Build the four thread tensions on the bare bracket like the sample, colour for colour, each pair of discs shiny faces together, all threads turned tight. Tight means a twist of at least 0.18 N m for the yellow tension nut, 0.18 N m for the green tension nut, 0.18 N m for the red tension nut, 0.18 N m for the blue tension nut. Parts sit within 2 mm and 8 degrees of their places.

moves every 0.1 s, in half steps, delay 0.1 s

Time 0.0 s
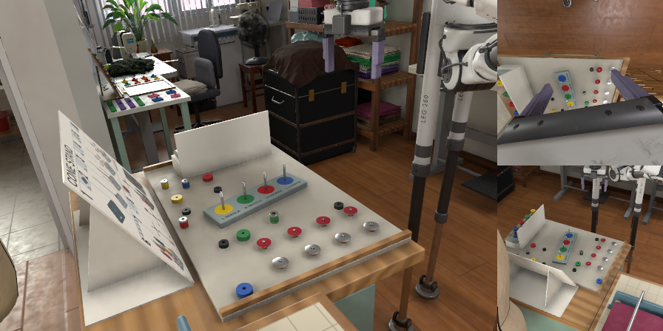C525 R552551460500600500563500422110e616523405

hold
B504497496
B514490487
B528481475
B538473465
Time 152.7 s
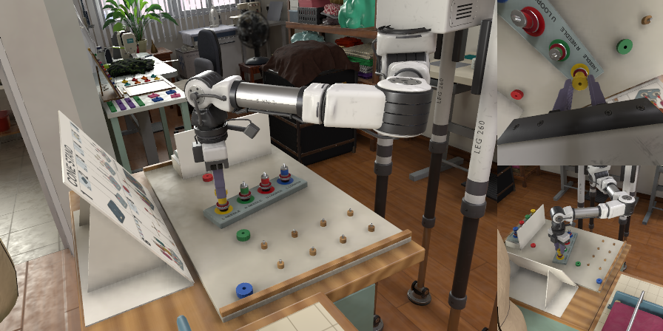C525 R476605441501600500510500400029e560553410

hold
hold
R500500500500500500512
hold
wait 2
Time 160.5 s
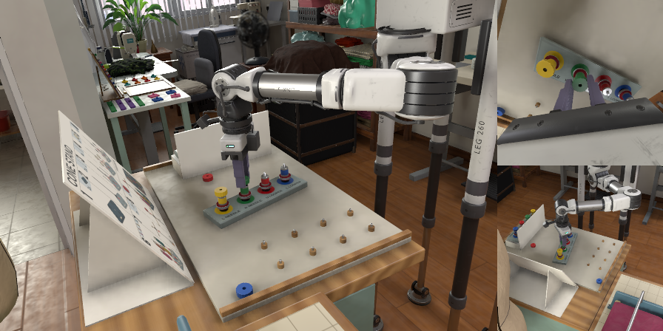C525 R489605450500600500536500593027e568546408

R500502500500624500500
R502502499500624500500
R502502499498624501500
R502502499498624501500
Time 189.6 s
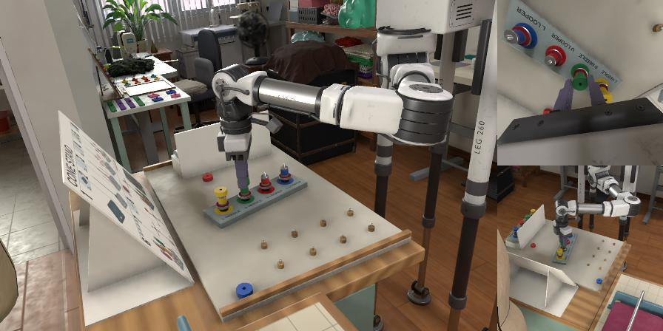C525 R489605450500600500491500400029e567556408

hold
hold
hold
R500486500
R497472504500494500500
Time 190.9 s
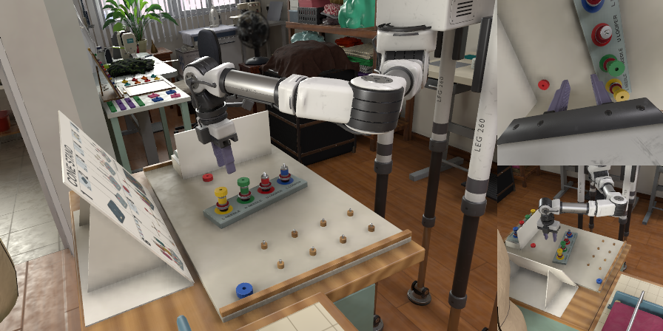C525 R478602465511599506553499415040e550552415

R462514555509434491500
R462514555510434492500
R461514558511436494500
R461516553511438496500
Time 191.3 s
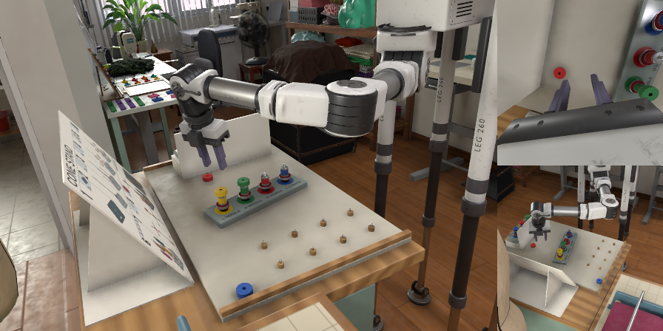C525 R470605477511598518587499450040e541555420

R468518545510448497500
R477522533508460498500
R487524518504478500500
R494524506
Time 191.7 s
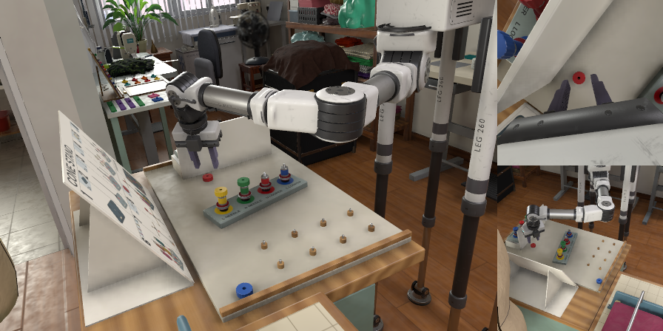C525 R464609486506596527598499482040e537558423

R498516501
hold
hold
hold
R500514500
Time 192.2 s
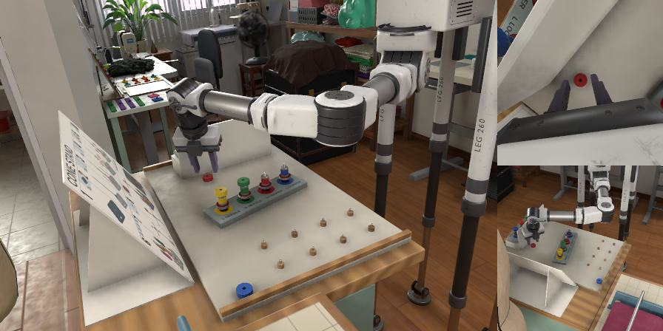C525 R463612486505596527599500483040e537560423

R498530501
R498534501
R498526501
R500514500
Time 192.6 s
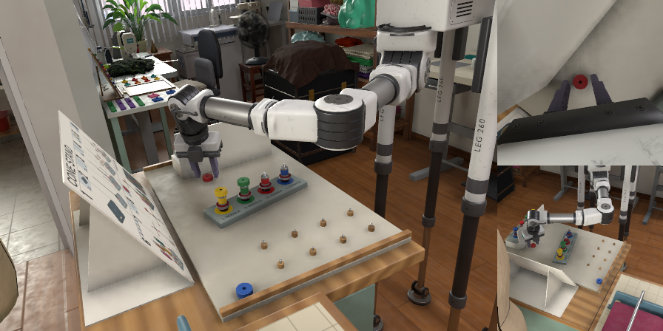C525 R463617486505596527599500483040e537563424

hold
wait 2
R500500500500500500460
hold
hold
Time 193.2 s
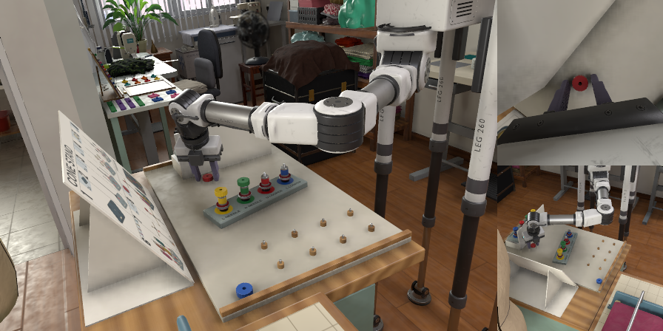C525 R463619486505596527599500483040e537563424

hold
hold
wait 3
R504488498
R510476492
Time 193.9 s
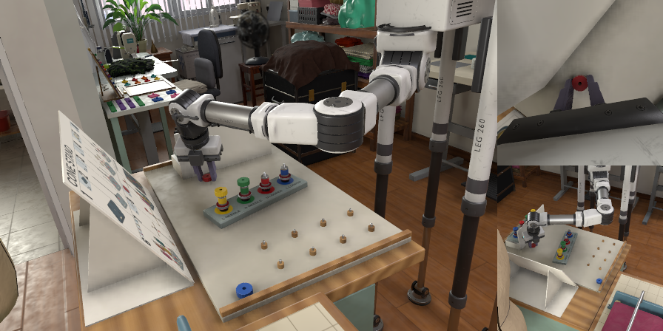C525 R463619486505596527599500483026e537563424

R530468477
R555464459500498500500
R573460446
R582458442
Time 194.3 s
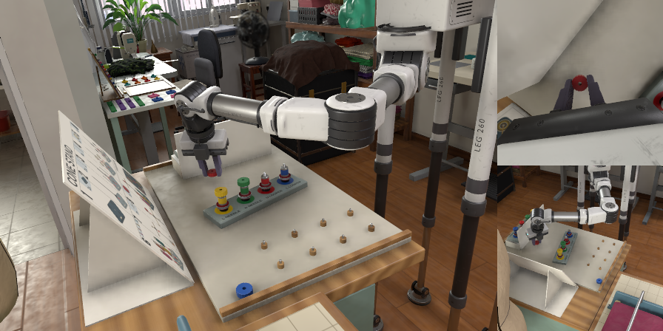C525 R471611480504596527599500484026e547560416

R584458441
R584460441
R582460442
R577462444
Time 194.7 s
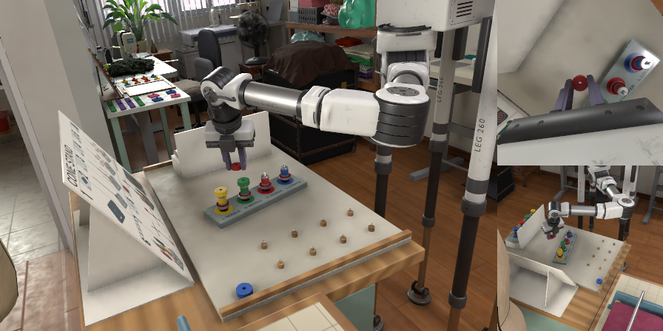C525 R487604470504596527599500484026e562557409

R562474455
R545490466
R524506482
R510516492
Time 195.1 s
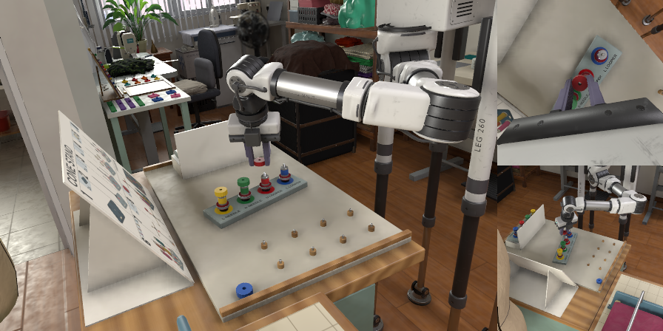C525 R500598460504596527599500484026e577556405

R502514499
hold
hold
hold
R500500500500498500500
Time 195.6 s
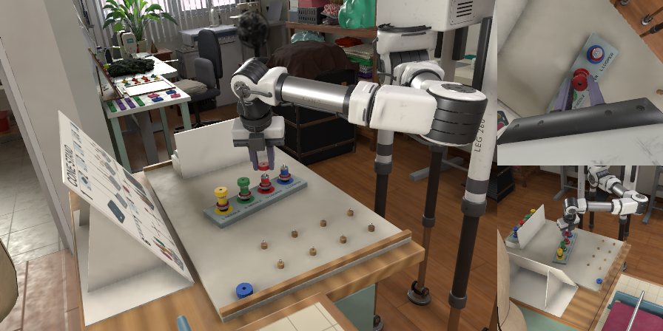C525 R502601459505596527599500484026e579557405

hold
hold
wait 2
R500504500
R500508500
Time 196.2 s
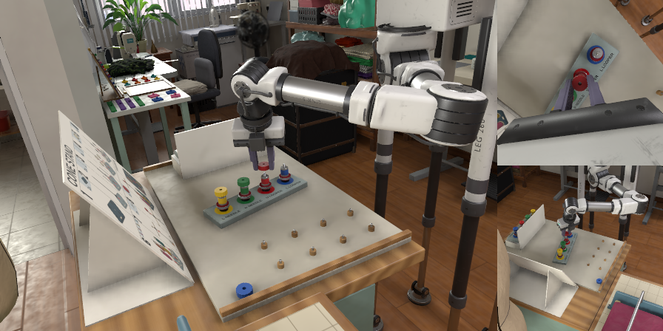C525 R502601459505596528599500484026e579557405

R500512500
R500514500
R500514500
R500512500
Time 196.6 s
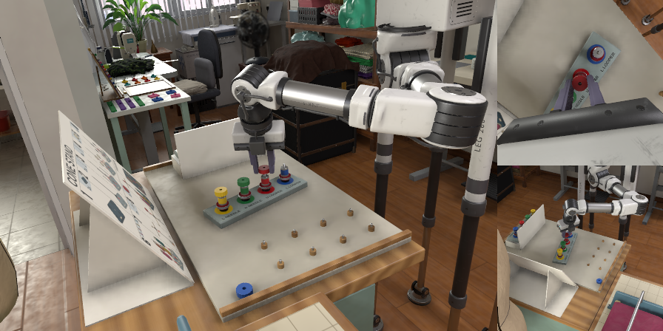C525 R502603459505596527599500484026e579558405

hold
R500504500
hold
hold
R500504500500500500511
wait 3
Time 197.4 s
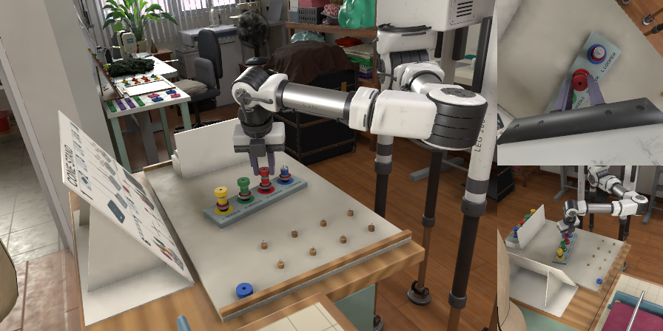C525 R502604459505596528599500484026e579559405

hold
hold
R500498500494478501500
R498498501484440500500
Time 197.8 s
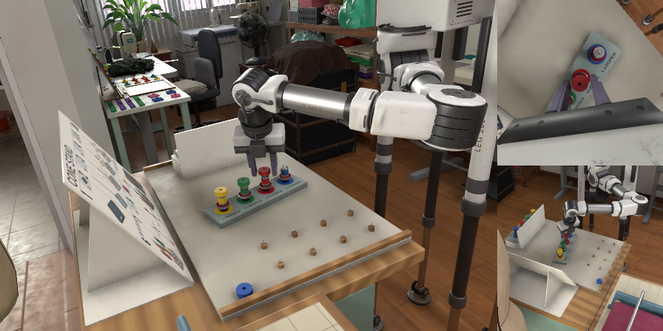C525 R502605459504596527599500486037e579559405

R500500500477412496500
R500502500476402493500
R499502498476400490500
R500500500479400486500e465444515
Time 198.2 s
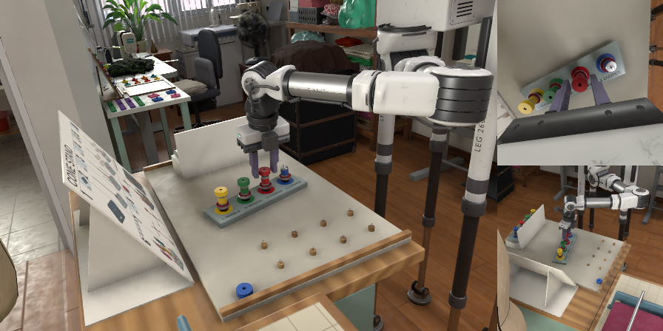C525 R501605459496600508584499554037e579545406

R500500500486400487500
R500500500493398492500
R502500499499398498500
R500500500502400499500
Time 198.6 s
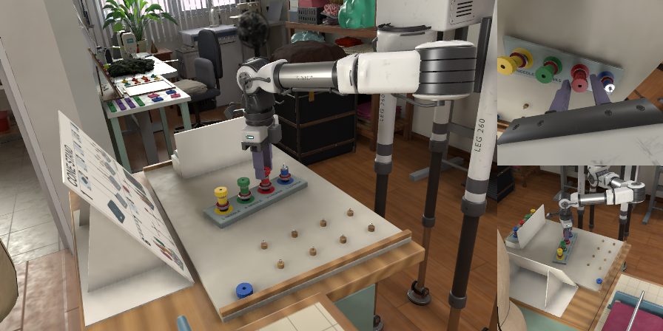C525 R501605459500600500534500594037e575539408

R500500500502422499463
R500500500500460500500
hold
hold
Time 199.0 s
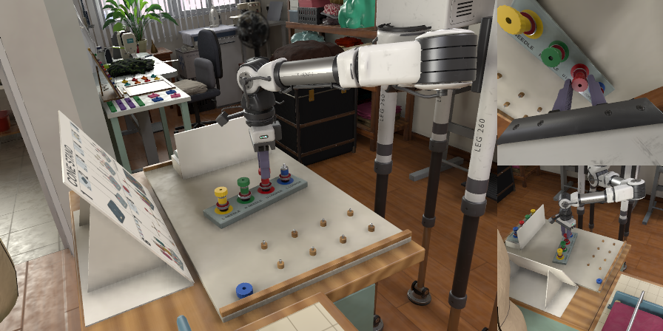C525 R502605459500600500490500599028e575535409

hold
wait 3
R499500503500546500500
R501500502500592500500
R501500502500614500500
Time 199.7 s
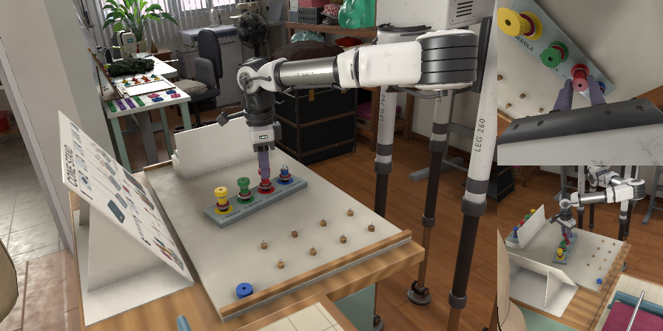C525 R502605459500600500511500599028e575537408

R501500502500616500500
R501500502500616500500
R501500502500616500500
R501500502498616501500
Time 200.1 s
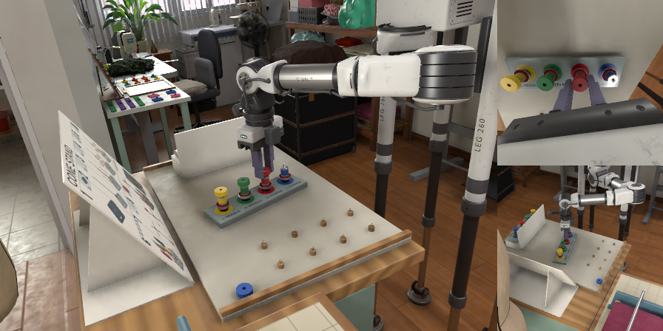C525 R502605459501600500574499568028e575541408

R501500502499616503500
R501500502500616500500
R501498502500616500500
R501498502500616500500
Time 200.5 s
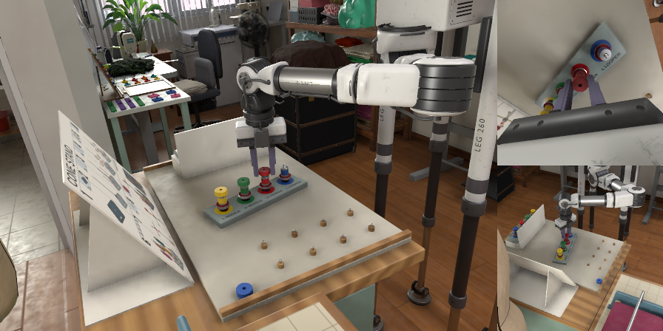C525 R502605459501600500600499492028e574545407

R501498502500616500500e496528497
R500498500500614500500
R500498500500614500500
R500498500500616500500
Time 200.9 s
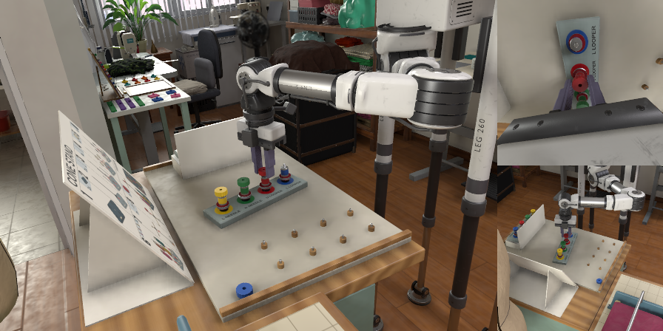C525 R502605459501600500562499421028e574550406

R500498500500616500500
R500498500500614500500
R500498500500606500510
R500498500501568502500
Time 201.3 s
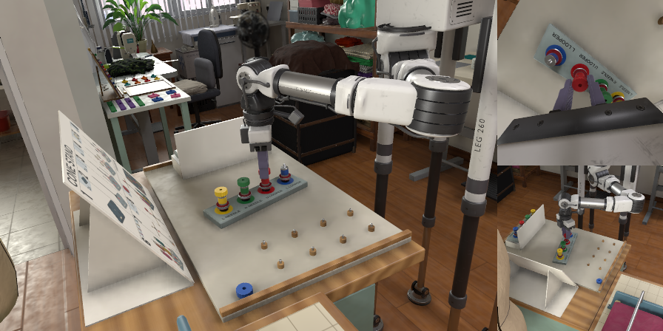C525 R502605459500600500483500401028e573553406

hold
R500498500500504500500
hold
hold
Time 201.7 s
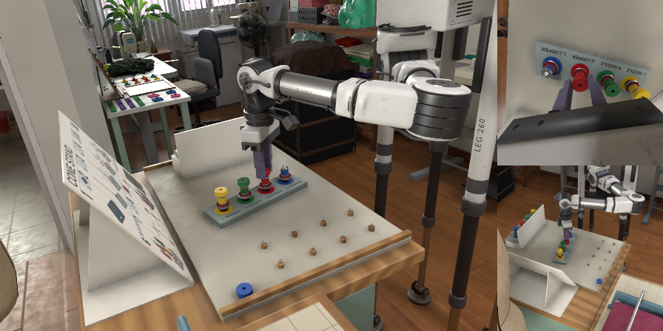C525 R501605459500600500455500411037e574554406

R500500500500492500500
R500500500500452500500
R501500502500410500500
R500500500500390500500
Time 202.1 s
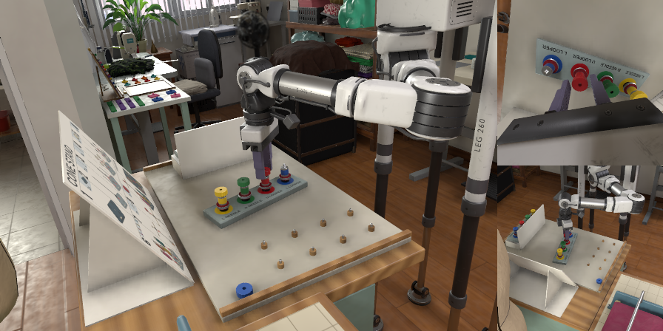C525 R501605459500600500467500406038e573554406

R500500500500386500500
R500502500502386499500
R500500500502386499500e501488502
R500500500500384500500
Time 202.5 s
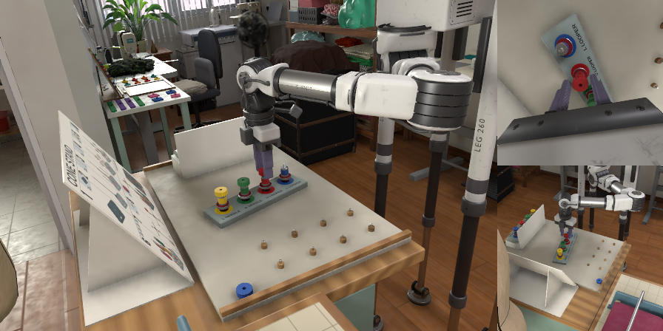C525 R502605459500600500546500411038e574550406

R500500500500384500500
R500500500500386500500
R500500500500386500500
R500500500500386500500e503486501
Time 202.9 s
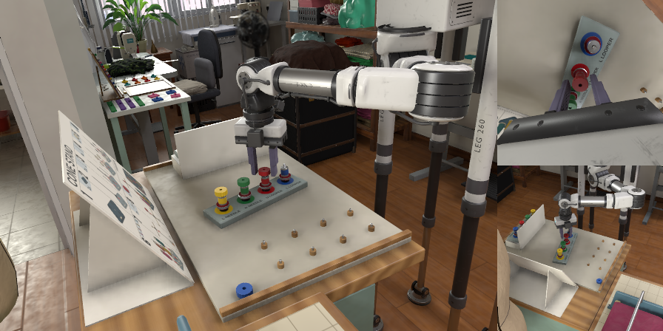C525 R501605459500600500597499474038e574546407

R500500500502386499500
R501500502503384501500
R500500500500384500500
R500500500500386500500
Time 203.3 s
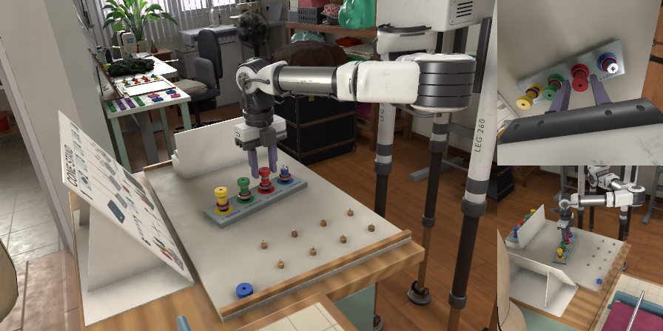C525 R502605459501600501584499554038e575543407

R500500500500386500500
R500500500500386500500
R500498500500386500500
R500500500500384500500e503476505
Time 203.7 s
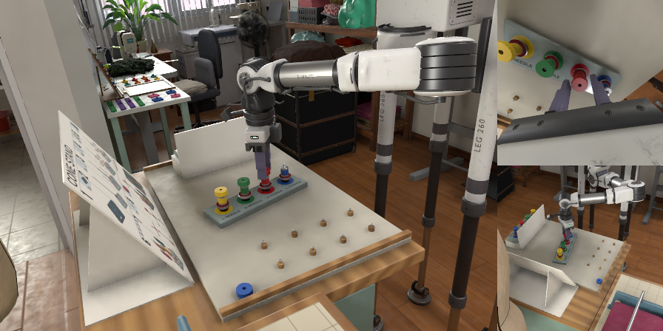C525 R502605459500600500516500599038e575537408

R500500500500384500500
R500500500502386499500
R498500501500386500500e501478506
R500500500500384500500e501506497
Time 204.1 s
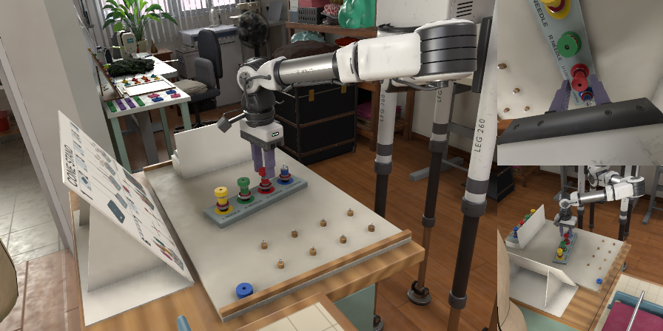C525 R502605459500600500438500578038e575531410

R500500500500386500500
R500500500500386500500e501492502
R500500500500386500500e501508497
R500500500500384500500
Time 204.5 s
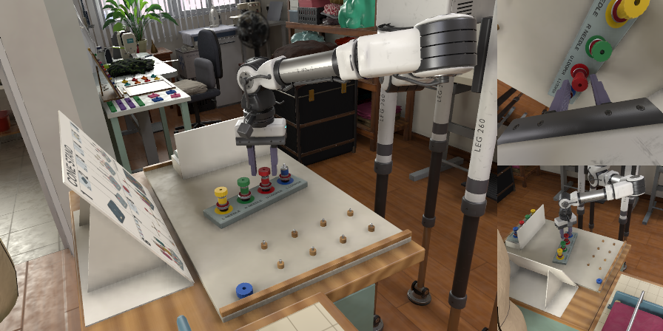C525 R502605459500600500400500507038e575530410

R499500498500392500462e500486504
R500500500500432500500
R501500502500474500500
R500500500
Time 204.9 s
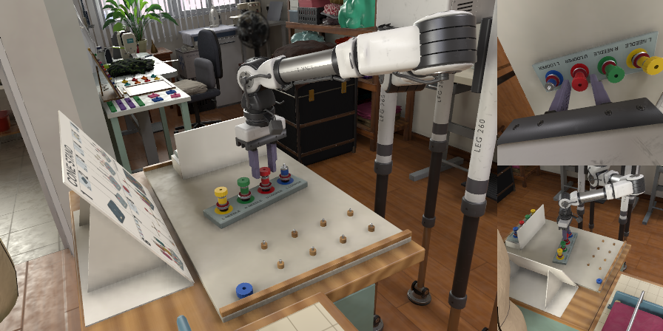C525 R501605459500600499420499440038e575529411

hold
hold
hold
hold
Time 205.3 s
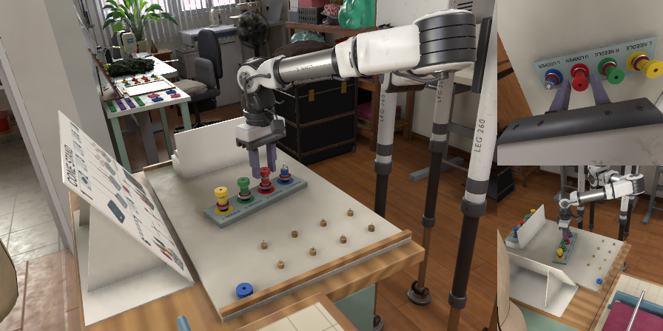C525 R501605459500600499421499439030e575529411

hold
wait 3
R500500500500550500500
R500500500500600500500
R500500500500622500500
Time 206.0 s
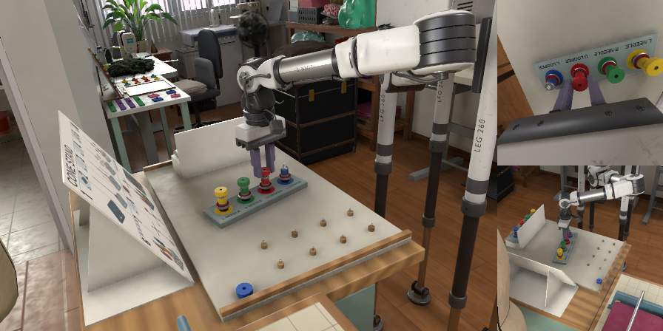C525 R501605459500600499414499450028e575530411

R500500500500622500500
R500500500500622500500
R500500500500624500500e500534491
R500500500500624500500
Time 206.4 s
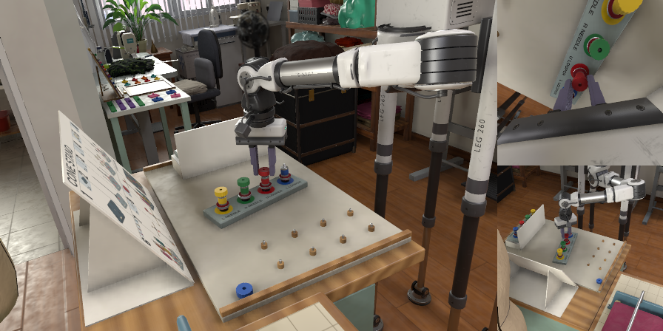C525 R502605459500600500406500535028e575536409

R500500500500624500500
R498500501500624500500
R498500501500624500500
R498500501501624502500
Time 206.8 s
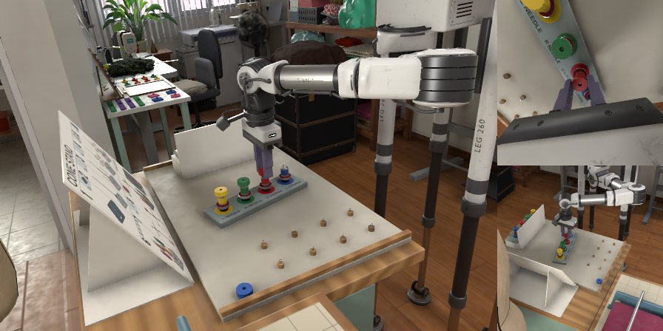C525 R502605459500600500469500595028e575542407

R498500501499624503500
R498500501499622503500e496526497
R498500501500622500500
R498500501500624500500
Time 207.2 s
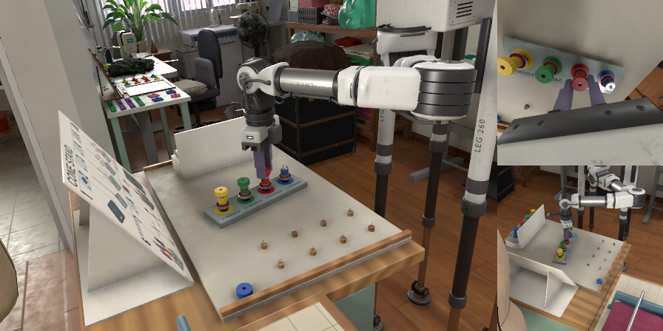C525 R502605459500600500554500584028e575547407

R499498503500624500500
R499498503500624500500
R501498502501624502500
R501498502501624502500
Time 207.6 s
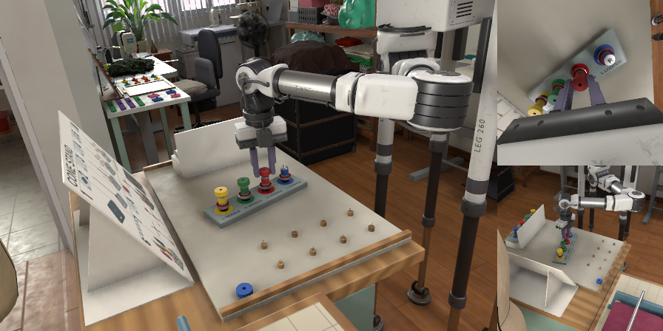C525 R502605459501600500599499510028e574551406

R501498502500624500500
R501498502500624500500
R501498502500624500500
R501498502498624501500e497522499
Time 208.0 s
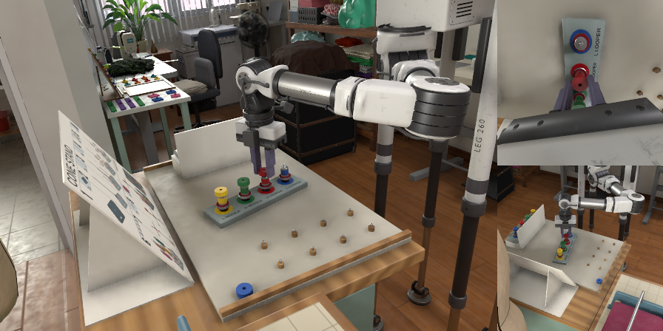C525 R501605459501600500570499428028e573554406

R501498502501624502500
R501498502500624500500
R500498500500616500510
R500498500500574500500
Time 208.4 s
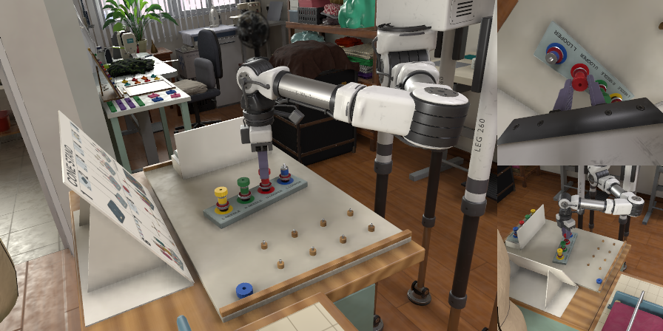C525 R501605459500600500488500401028e573558406

R502498499500528500500
hold
hold
hold
